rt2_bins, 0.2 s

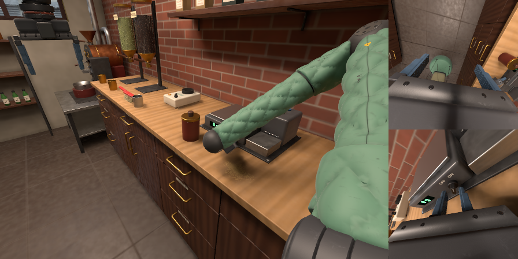R 567 -659 945, 28 -86 -42, -84 -1 -54, 28. L 810 -110 1293, 0 0 -100, 0 -100 0, 110. Camera 131 -65 1388, 67 -56 -48, -64 -77 0

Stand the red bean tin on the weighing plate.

0 134 153 139 126 148 134 190 128 128 128 128 128 128 0
